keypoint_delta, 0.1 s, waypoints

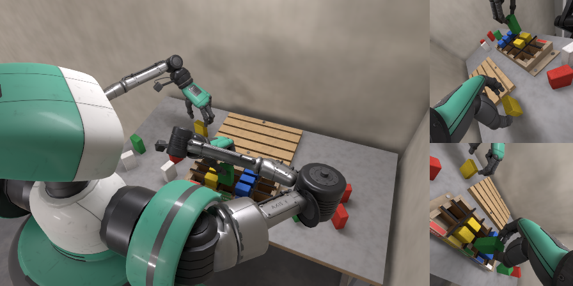R -28 725 575, 36 92 -18, 42 1 91, 20, tips 15 28 124, 23 64 125, 6 64 125, -10 42 56, -22 42 51. L -124 789 856, -2 100 -1, -80 -1 60, 57, tips 15 -10 125, 24 -83 126, 6 -83 126, -10 -41 66, -21 -39 60. Base. Camera 882, -6 73 68, 100 8 0

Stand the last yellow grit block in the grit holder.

R498505498511499516499498490t501511497i499495498m500495498r500500500l501500501 L500502500504501497498501504t500498500i500501500m500500500r500500500l500500499 B499500500
